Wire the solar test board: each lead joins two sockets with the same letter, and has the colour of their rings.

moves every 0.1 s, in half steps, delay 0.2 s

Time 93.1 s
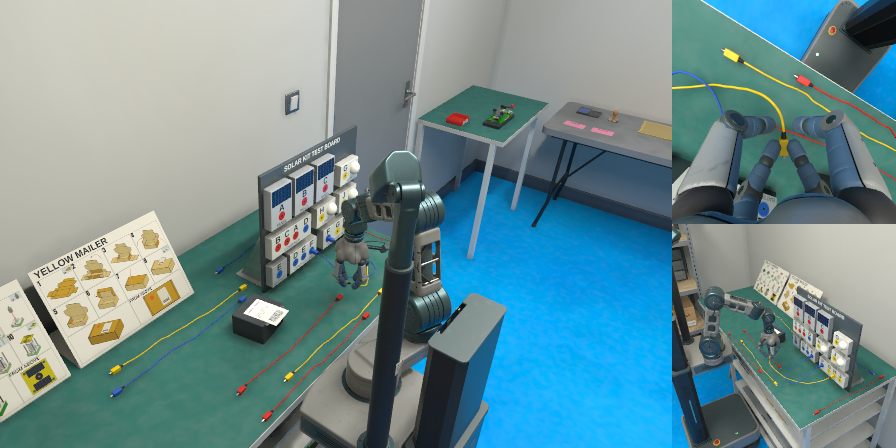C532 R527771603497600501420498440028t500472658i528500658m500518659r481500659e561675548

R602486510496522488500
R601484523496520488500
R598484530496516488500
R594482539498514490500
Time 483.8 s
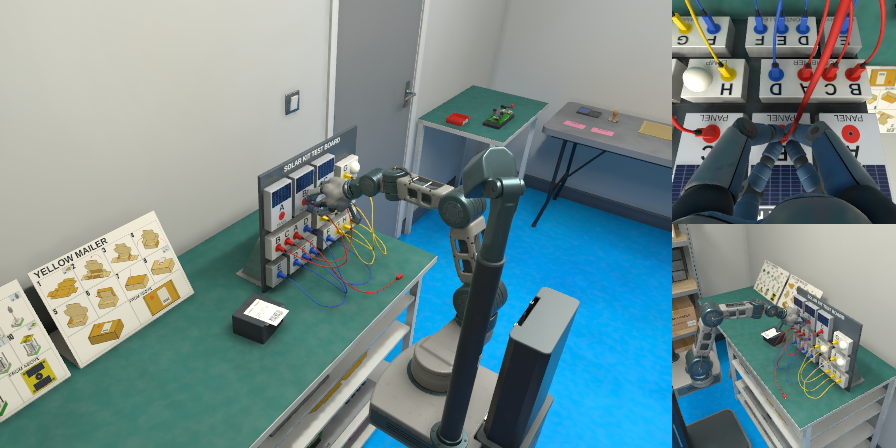C532 R494725642433556548427442465011t500487656i514500661m500516658r484500658e591679564

R494498510
R491500511
R491498511t500499502
Rt500498504
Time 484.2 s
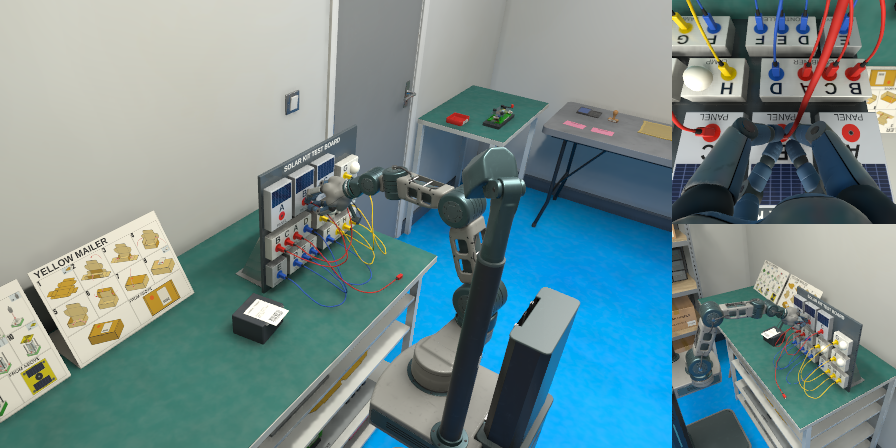C532 R494725642433557547427442465010t500487656i515500661m500516658r484500658e591679564

Rt500497505
hold
Rt500499501
Rt500501498
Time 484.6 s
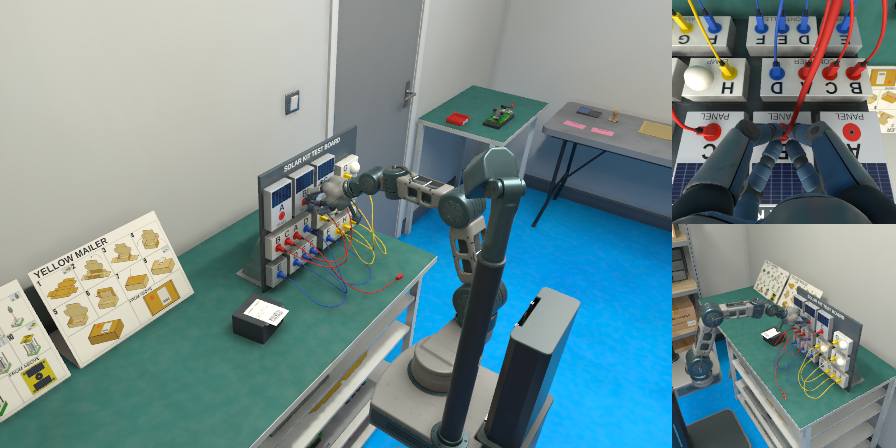C532 R494725642433557547426442465012t500485660i515500661m500516658r484500658e591679564

hold
hold
R489502511
R488502512
